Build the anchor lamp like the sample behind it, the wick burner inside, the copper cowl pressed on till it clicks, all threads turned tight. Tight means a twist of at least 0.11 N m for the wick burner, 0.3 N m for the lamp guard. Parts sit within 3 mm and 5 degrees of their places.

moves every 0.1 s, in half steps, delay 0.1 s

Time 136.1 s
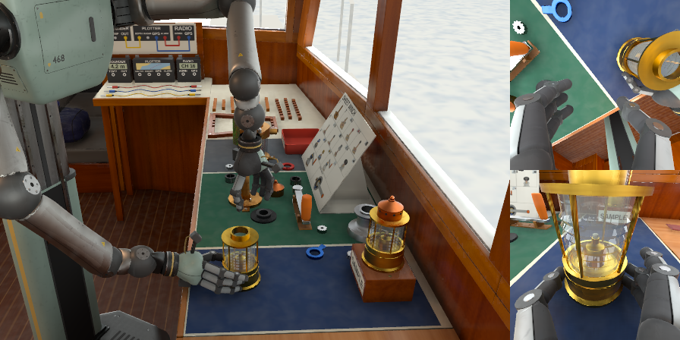C526 R487692499595526519523489403086t500447646i523574647m500551646r477547646e382613459 L499659536500600500441500419077t500544645i523456647m500450647r477457647e488541590

L530520619500456500500m500502500e511534612
L532522620500454500500r500499500e503524605
L530522617500454500500m500503500e495528602
L529522614501456498500m500503500e487534602
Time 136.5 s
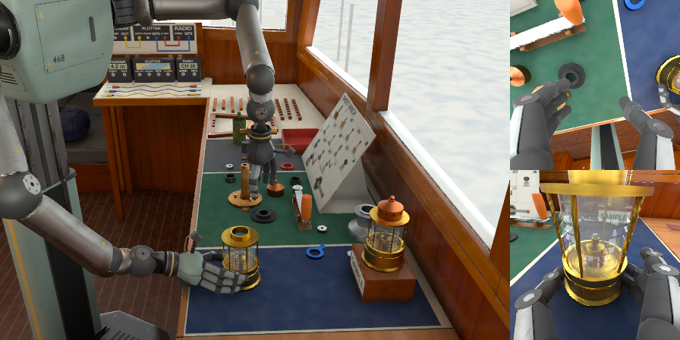C526 R487692499595526519523489403086t500447646i523574647m500551646r477547646e382613459 L506664562500600499473499404078t500547645i523455647m500450647r477455647e490546616

L529526616501456498500m500503500e482524591
L529526614500454500500m500503500e481518578
L530528613500454500500
L527530614500456500500e472532573
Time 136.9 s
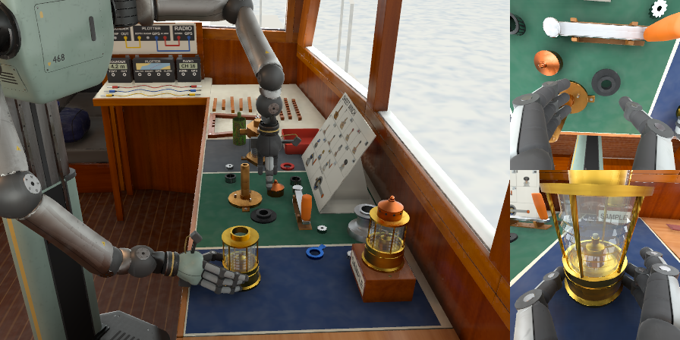C526 R487692499595526519523489403086t500447646i523574647m500551646r477547646e382613460 L512670588500600500507500400075t500547645i523455647m500454647r477455647e486551637

L528530607500458500500
L524534600500460500500
L518530570501468498500
L510524544503478499500
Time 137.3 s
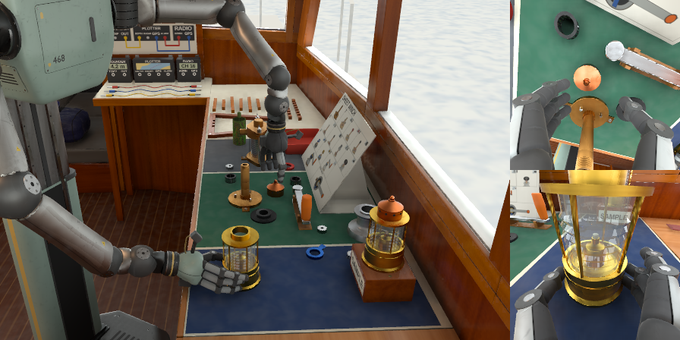C526 R487692499595526519523489403086t500447646i523574647m500551646r477547646e382613459 L518677611500600500537500407075t500547645i523455647m500454647r477455647e480557651

L504512518
L499502504500498500500
hold
hold
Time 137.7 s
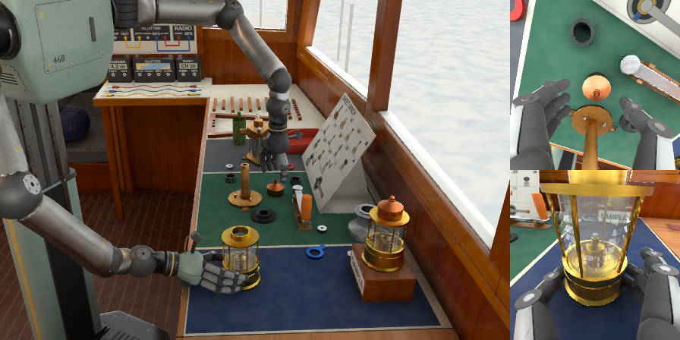C526 R487692499595526519523490403086t500447646i523574647m500551646r477547646e382613459 L519680615500600500544500410075t500547645i523455647m500454647r477455647e479559653

hold
hold
L497496497
L498496495
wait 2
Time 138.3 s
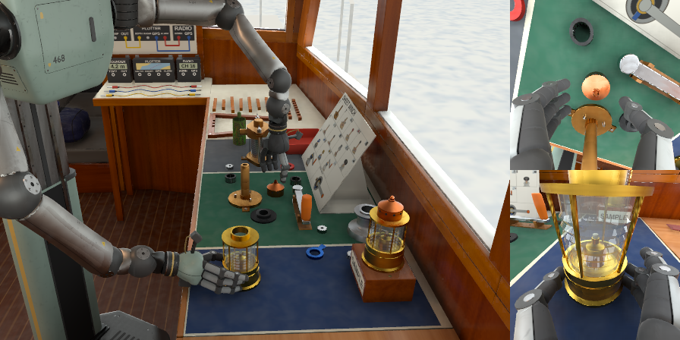C526 R487692499595526519523489403086t500447646i523574647m500551646r477547646e382613459 L519680615500600500543500410075t500547645i523455647m500454647r477455647e479558652

hold
L496518494t500498500i500502500m500503500r500502500
L494538492t500495500i500503500r500503500
L494546492t500500499i500501500m500501500r500501500
L497546497t500497500i500502500m500502500r500502500
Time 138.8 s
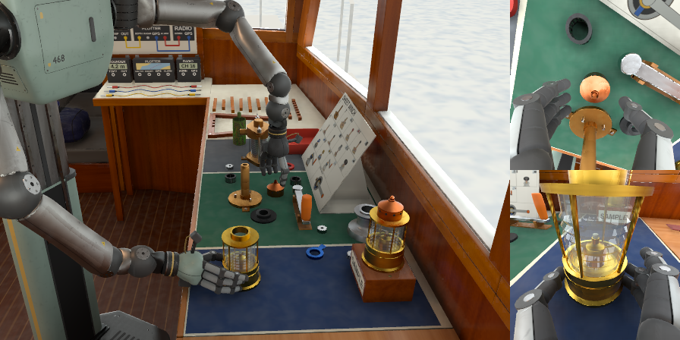C526 R487692499595526519523489403086t500447646i523574647m500551646r477547646e382613459 L519684614500600500543500410072t500546645i523456647m500456647r477456647e480561650

L497540497t500501500i500501500m500501500r500501500
L496528499
L496512499
hold
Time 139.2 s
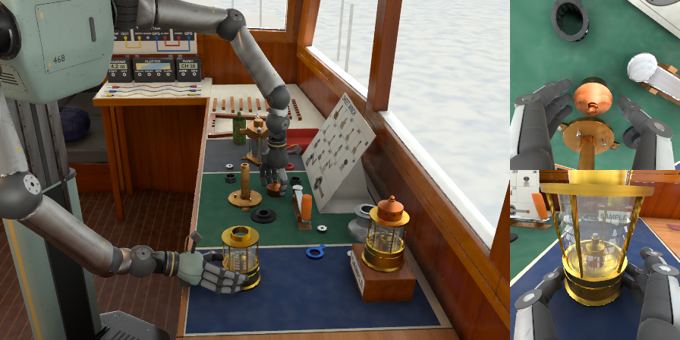C526 R488692499595526519523489403086t500447646i523574647m500551646r477547646e382613459 L519693613500600500543500410070t500545645i523457647m500457647r477457647e481566646

hold
L497502501t500498500i500501500m500502500r500502500
L498506506t500495500i500505500m500505500r500505500
Lt500491500i500508500m500508500r500508500
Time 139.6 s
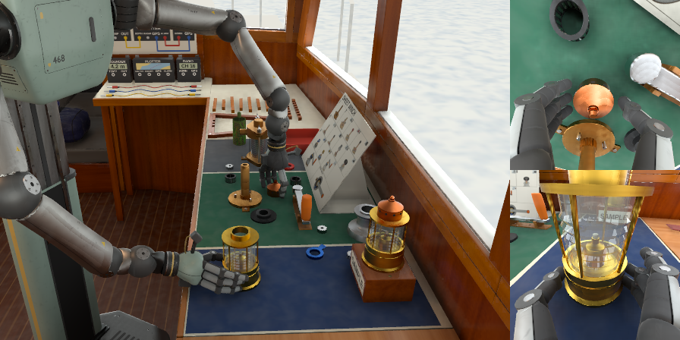C526 R487692499595526519523489403086t500447646i523574647m500551646r477547646e382613459 L519694614500600500543500410069t500544645i523458647m500458647r477458647e481567646

Lt500489500i500511500m500511500r500511500
L496498499t500488500i500512500m500512500r500512500
Lt500488500i500512500m500512500r500512500
Lt500495499i500501499m500503499r500501499
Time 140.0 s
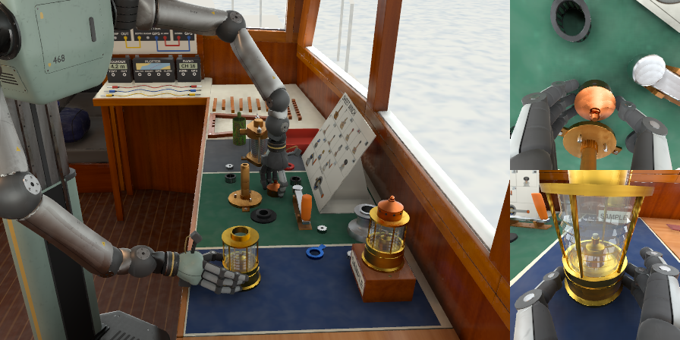C526 R487692499595526519523489403086t500447646i523574647m500551646r477547646e382613459 L519695614500600500543500410053t500536645i523469647m500465647r477469647e481567646

Lt500483495i500504498m500510497r500504498
Lt500472491i500509497m500517496r500508497
L498494499t500470490i500512497m500520496r500512497
L498476499t500470489i500515496m500524494r500515496
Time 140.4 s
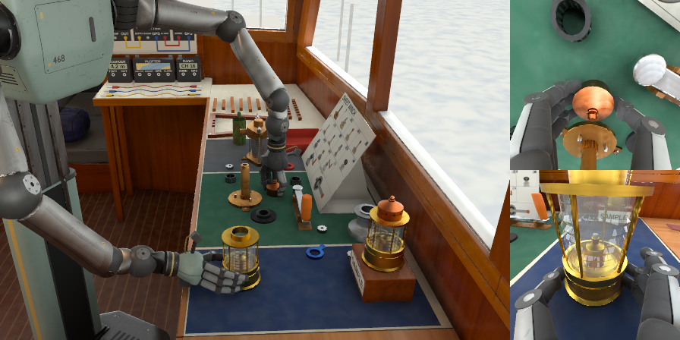C526 R487692499595526519523489403086t500447646i523574647m500551646r477547646e382613459 L519695614500600500543500410051t500532644i523471646m500464647r477472646e481567646

L498454495i500515496m500525494
L497434471
L496424446r500514497
L493426423
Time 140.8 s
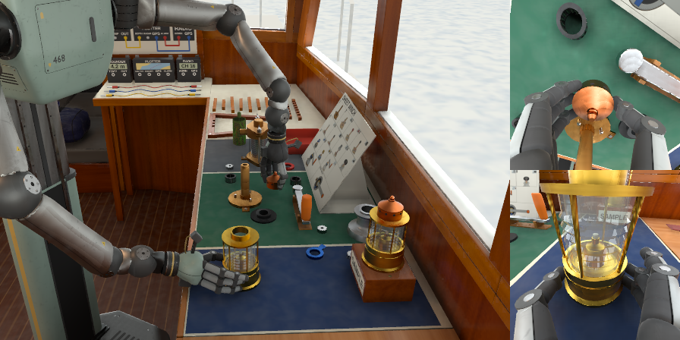C526 R488692499595526519523489403086t500447646i523574647m500551646r477547646e382613459 L519684610500600500544500410050t500532644i523472646m500464647r477473646e480563649

L487434411e520470461
L484442403
L480448402
L474454400
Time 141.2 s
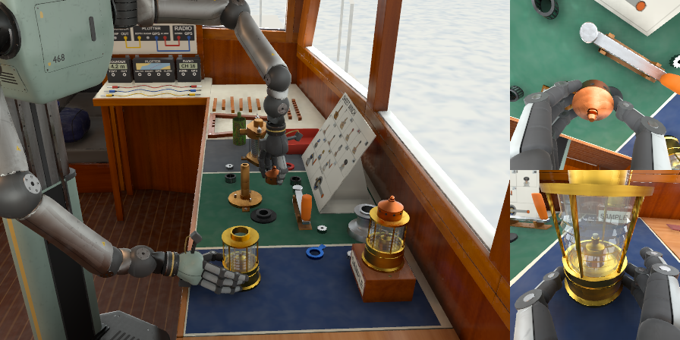C526 R488692499595526519523489403086t500447646i523574647m500551646r477547646e382613460 L517671590500600500544500410050t500532644i523472646m500464647r477473646e484556642

L472458399
L471462396501500498500
L469466396
L465468394
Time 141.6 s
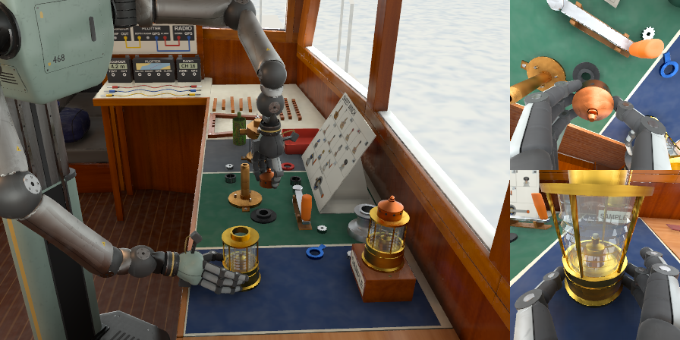C526 R488692499595526519523489403086t500447646i523574647m500551646r477547646e382613460 L511662568501600500544500410050t500532644i523472646m500464647r477473646e488554629

L465470394
L467474397e504490406
L465476394
L464478394
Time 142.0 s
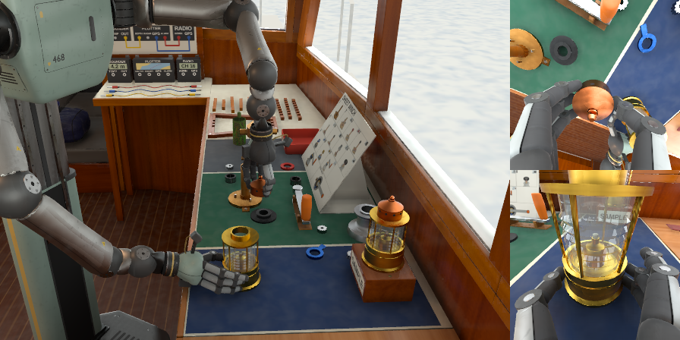C526 R488692499595526519523489403086t500447646i523574647m500551646r477547646e382613460 L505657545500600500544500410050t500532644i523472646m500464647r477473646e490553610

L462482393
L464484394e478488395
L464488398e472484393
L464492398
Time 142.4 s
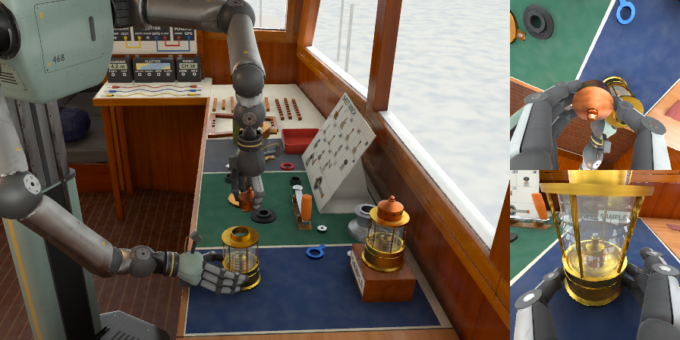C526 R487692499595526519523489403086t500447646i523574647m500551646r477547646e382613460 L498653521500600500544500410050t500532644i523472646m500464647r477473646e487552589

L466500405
L474506429
L484510456
L492508480
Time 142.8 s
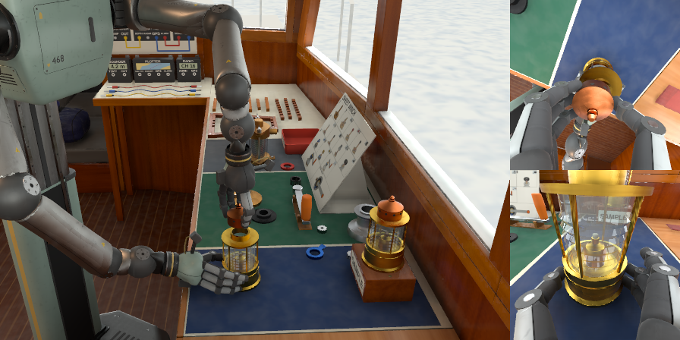C526 R487692499595526519523490403086t500447646i523574647m500551646r477547646e382613459 L492654503500600501544501410050t500532644i523472646m500464647r477473646e479552569

hold
hold
hold
hold
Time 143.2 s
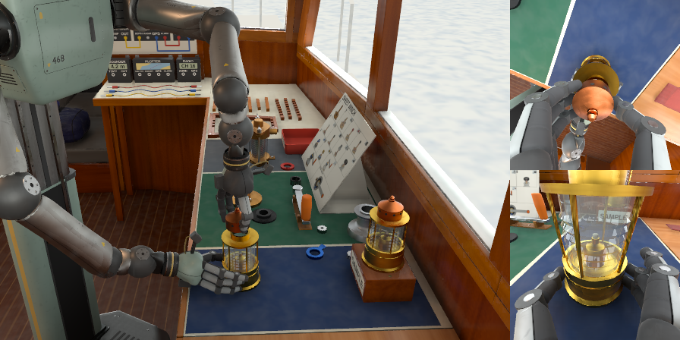C526 R487692499595526519523489403086t500447646i523574647m500551646r477547646e382613459 L491655501500600500543500410050t500532644i523472646m500464647r477473646e478553566

hold
L499498504
L501498504
L501498504
hold
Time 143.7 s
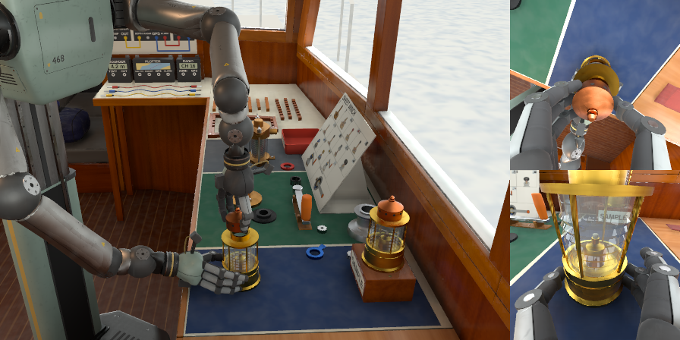C526 R487692499595526519523490403086t500447646i523574647m500551646r477547646e382613459 L492655501500600500543500410050t500532644i523472646m500464647r477473646e478553567

Li500514497m500525494r500514496
hold
L500502500502500501500
L505508498504500501500
L505512498503500503500
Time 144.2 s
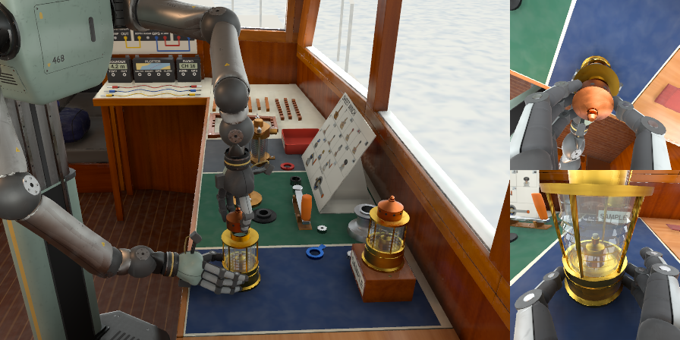C526 R487692499595526519523489403086t500447646i523574647m500551646r477547646e382613459 L492655501500600501543501410050t500532644i523472646m500464647r477473646e478554566

L503512499
L499512502
L499514504
L497516501
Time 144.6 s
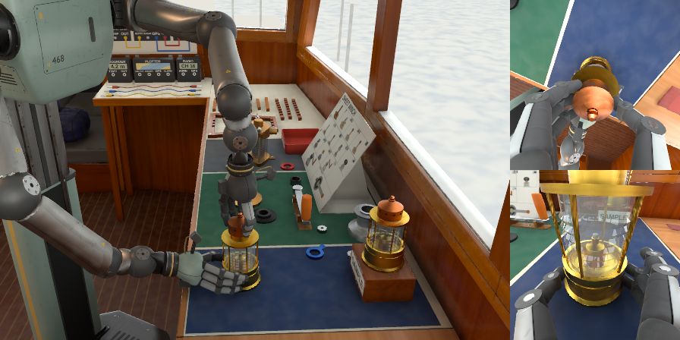C526 R487692499595526519523490403086t500447646i523574647m500551646r477547646e382613459 L493658501498600502543503410050t500532644i523472646m500464647r477473646e476556563

L497518501
L497520501
L497520501
L497524503
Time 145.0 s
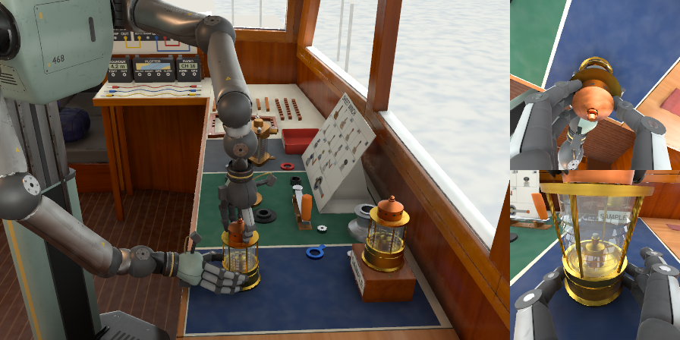C526 R487692499595526519523490403086t500447646i523574647m500551646r477547646e382613459 L493662501498600502543503410050t500532644i523472646m500464647r477473646e475558562

L499530504t500470490m500522496
L499532502
hold
L499526504
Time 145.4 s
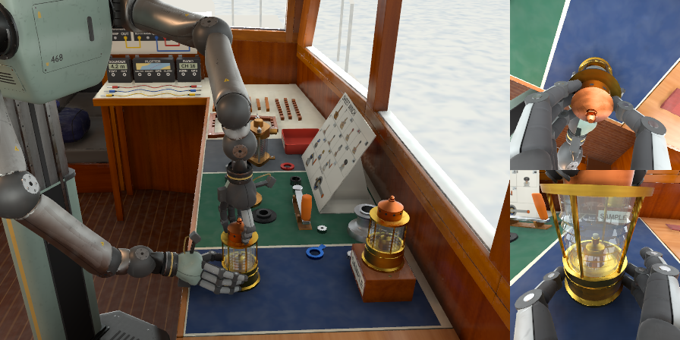C526 R487692499595526519523489403086t500447646i523574647m500551646r477547646e382613460 L493663501499600502543503410050t500531644i523472646m500463646r477472645e474559561

L499516504
L499508504
L499502504
L499500504
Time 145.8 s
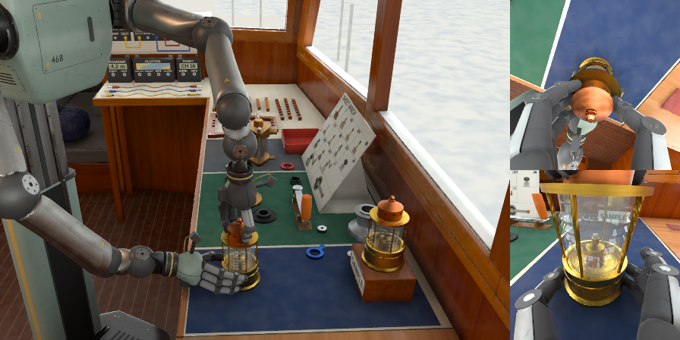C526 R487692499595526519523490403086t500447646i523574647m500551646r477547646e382614459 L493663501498600502543503410050t500531644i523472646m500463647r477472645e474559562

L499500504
hold
hold
L499500504t500476493i500512497m500520497r500511498
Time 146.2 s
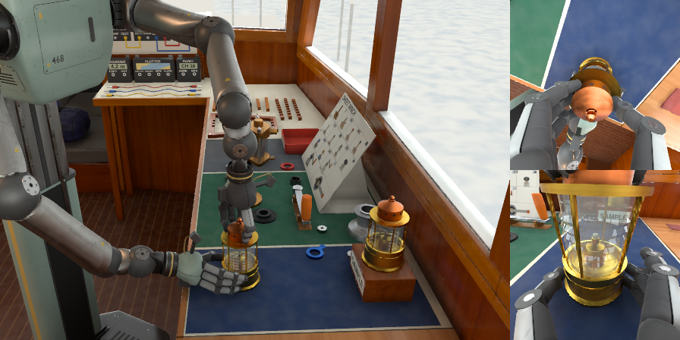C526 R487692499595526519523490403086t500447646i523574647m500551646r477547646e382613459 L493663501499600502543503410050t500531644i523472646m500463647r477472646e475559562

L499498504t500482496i500508498m500516498r500508499
L499496504t500488498i500505499m500513499r500505500
L499494502t500491499i500503500m500511499r500503500
L499490502t500493499i500502500m500510499r500502500
L499488502t500494499i500501500m500509499r500501500
Lt500495499m500508499
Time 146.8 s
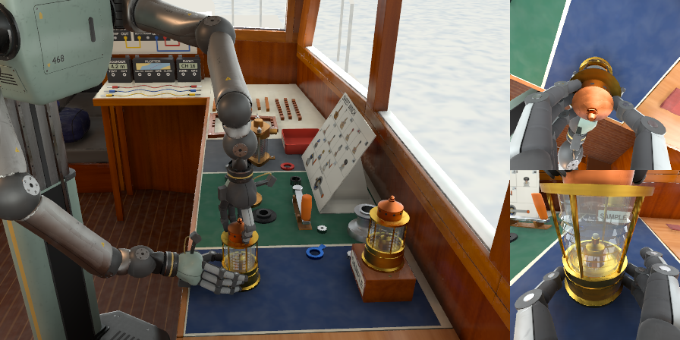C526 R487692499595526519523490403086t500447646i523574647m500551646r477547646e382613459 L493662501498600502543503410052t500533645i523471647m500463647r477471647e475558563

Lt500496499i500500499m500507499r500500499
L497490503
Lt500496499m500506499
Lt500496499
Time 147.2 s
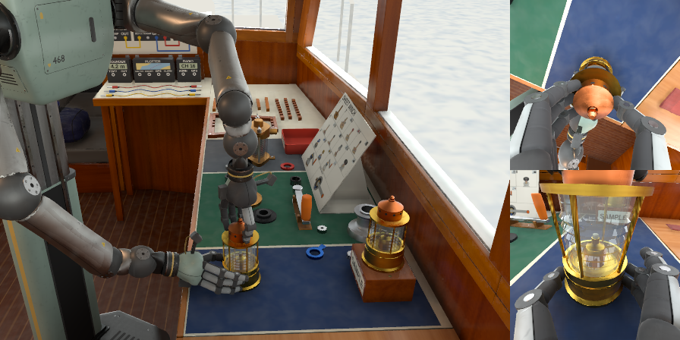C526 R488692499595526519523490403086t500447646i523574647m500551646r477547646e382613459 L493661501498600502543503410053t500534645i523470646m500463647r477471646e475558563

Lt500497499
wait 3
Lr500499500
Rt500516500m500490501r500499501 Lm500504499
R498498499t500506500m500496500 Lt500499500i500500501m500502500r500500501
R496498499t500499500m500501500r500499500 Lt500501500i500499500m500499500r500501500
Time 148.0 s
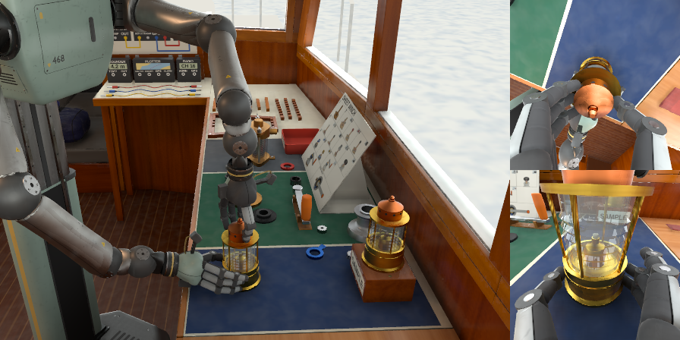C526 R487692499595526519523490403087t500447646i523574647m500552647r477548646e382613459 L493661501498600502543503410053t500534645i523470646m500463647r477470646e475557563

R496498499r500499500 L499494502r500499500
R494496500t500499500r500500499 L499492502t500501500i500499500m500499500
R484490498t500499500m500501500r500501500 L499478504500498500500t500502500i500498500m500499500r500498500
R472482496t500498500m500503500r500503500 L499462504500494500500t500503500i500497500m500497500r500497500
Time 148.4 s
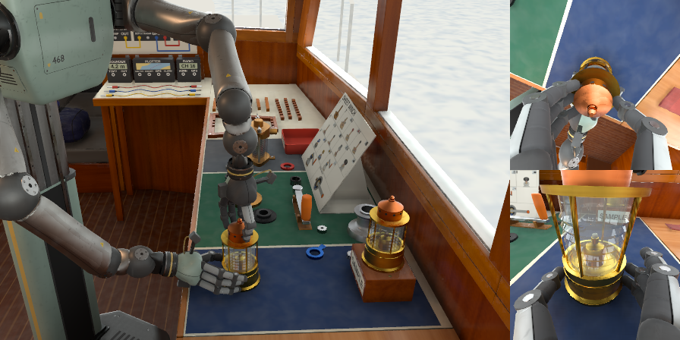C526 R486691498595526519522490403090t500445645i523574647m500552647r477549646e381613459 L493660501498600502544503410056t500535645i523469646m500461647r477469646e475557563

R455472490t500492500m500508500r500508500 L502450511501490498500t500507500i500492500m500494500r500492500e508460507
R437464480t500492500m500510500r500510500 L508446524501486498500t500509500i500488500m500491499r500488500e514454520
R434470453r500511500 L524460553500482500500t500512500i500486500m500490499r500486500e528466546
R442482424t500496499r500508500 L541482582499478502500t500511500i500487500m500490499r500487500e538486573
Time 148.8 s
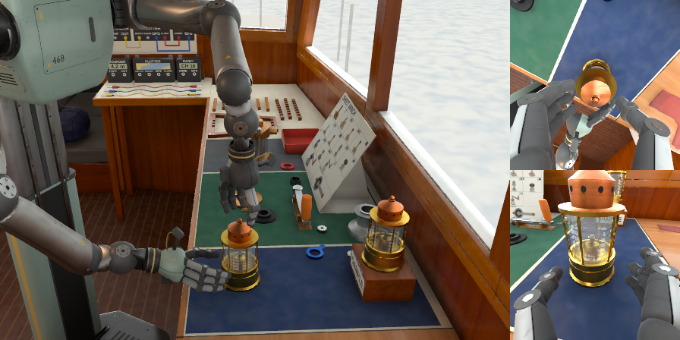C526 R475686494595526519522490403104t500439646i523574647m500560647r477556646e375609450 L494649504499600502551502414069t500542645i523461647m500455647r477461646e478549566

R453490411 L551496597499476502500m500494500
R463494413 L548502591500476500500t500505500m500498500
R470496428t500498500 L536504572500482500500m500501500
R475498451 L521500548500488500500m500502500
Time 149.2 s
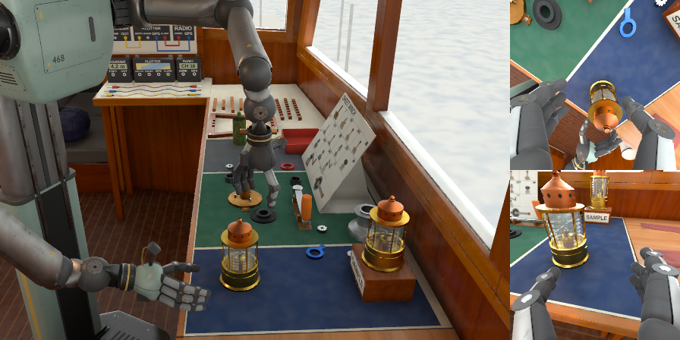C526 R466684475595526519522490403108t500437645i523574647m500563647r477562646e365602440 L505649523498600502565502424084t500550645i523450647m500448647r477451646e486547584

R485498476 L510498525
R494498492 L503498510
Ri500499500
Ri500498500
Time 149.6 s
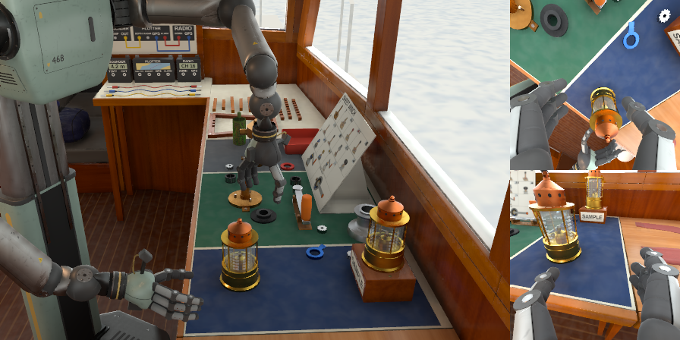C526 R463684470595526519523490403110t500435645i523574647m500563647r477562646e362600438 L507649527498600502568502427084t500551645i523450647m500450647r477450646e488547590

Ri500497500
Ri500497500
R499498504i500497500 L497498503
R501498504i500497500
R501498504
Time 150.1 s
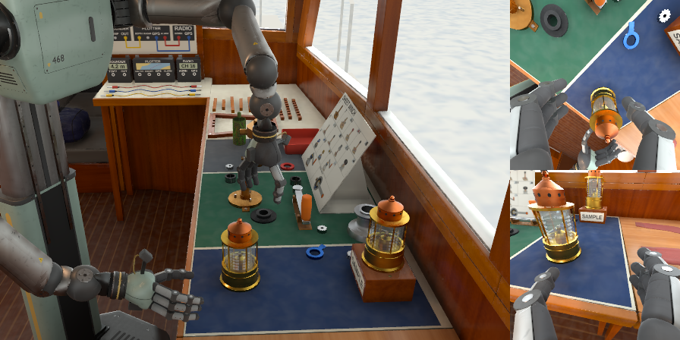C526 R464684470595526519523490403110t500435645i523570647m500563647r477562646e362600438 L507649527498600502568503427084t500551645i523450647m500450647r477450646e488547590

Ri500498500
Ri500498500
Ri500497500
Ri500497500
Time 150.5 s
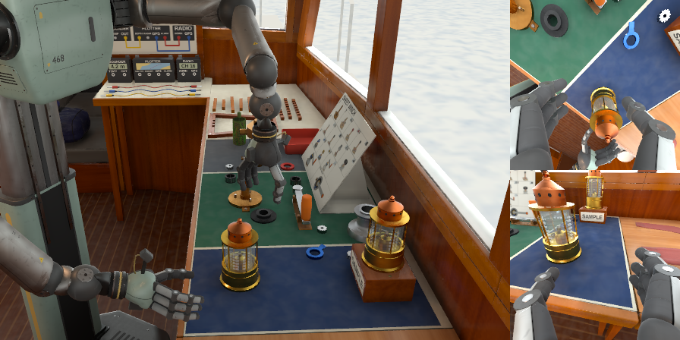C526 R464684470595526519523490403110t500435645i523567647m500563647r477562646e362601438 L507649527498600502568502427084t500551645i523450647m500450647r477450646e488547590

Ri500497500
hold
hold
hold
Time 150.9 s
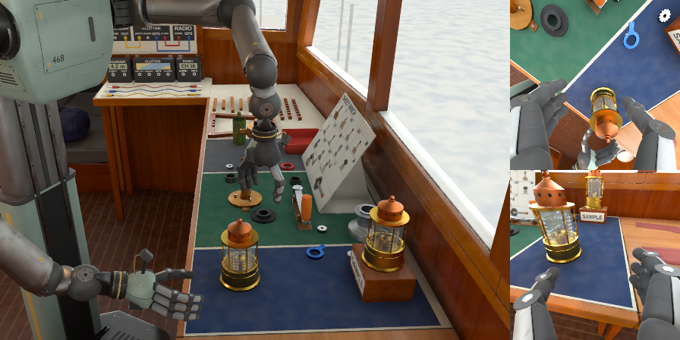C526 R464684470595526519523490403110t500435645i523563647m500563647r477562646e362601438 L507649527498600502568502427084t500551645i523450647m500450647r477450646e488547590

done
